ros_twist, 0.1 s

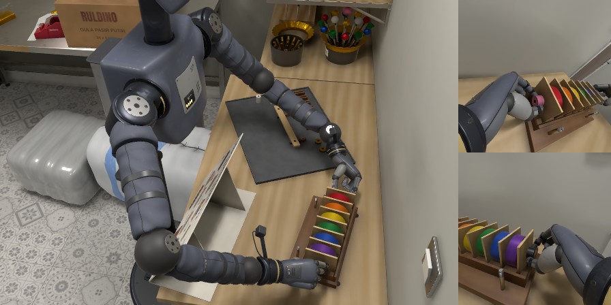R 554 -211 69, 37 60 -71, 91 -5 42, 12, tips 15 29 124, 16 65 125, 6 45 62, -10 43 56, -22 42 51. L 573 66 66, -12 -89 -45, -99 10 7, 11, tips 16 -28 125, 15 -63 125, 6 -45 63, -10 -43 56, -22 -42 51. Base. Camera 595 -914 1170, -27 67 -69, 94 33 -4

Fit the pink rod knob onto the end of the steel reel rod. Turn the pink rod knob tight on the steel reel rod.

right_twist: {linear: {x: 0.000, y: 0.000, z: 0.000}, angular: {x: 0.00, y: 0.00, z: 0.00}}
right_gripper: {position: 0.000}
right_thumb: {thumb_x: 0.000, thumb_y: 0.000, thumb_z: 0.000}
right_index: {index_x: 0.000, index_y: 0.000, index_z: 0.000}
right_middle: {middle_x: 0.000, middle_y: 0.000, middle_z: 0.000}
right_ring: {ring_x: 0.000, ring_y: 0.000, ring_z: 0.000}
right_little: {little_x: 0.000, little_y: 0.000, little_z: 0.000}
left_twist: {linear: {x: -0.006, y: 0.002, z: 0.003}, angular: {x: -0.07, y: -1.40, z: 0.00}}
left_gripper: {position: 0.000}
left_thumb: {thumb_x: 0.000, thumb_y: 0.000, thumb_z: 0.000}
left_index: {index_x: 0.000, index_y: 0.000, index_z: 0.000}
left_middle: {middle_x: 0.000, middle_y: 0.000, middle_z: 0.000}
left_ring: {ring_x: 0.000, ring_y: 0.000, ring_z: 0.000}
left_little: {little_x: 0.000, little_y: 0.000, little_z: 0.000}
cmd_vel: {linear: {x: 0.000, y: 0.000}, angular: {z: 0.00}}
